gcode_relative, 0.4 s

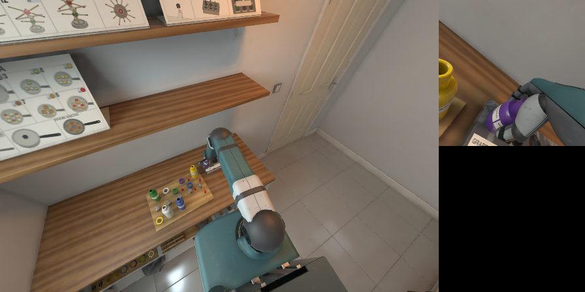R 681 26 96, 0 0 -100, 100 2 0, 56, tips 14 10 124, 21 81 126, 4 81 126. Base. Camera 13 148 1059, 61 -21 -76, -33 -94 0

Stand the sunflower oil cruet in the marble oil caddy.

G91 G1 X0.0 Y0.1 Z14.3 A0.0 B0.0 C0.0 S68.5
M100 (thumb) 0.4 -2.1 0.0
M100 (index) 0.0 4.0 0.0
M100 (middle) 0.0 3.6 0.0
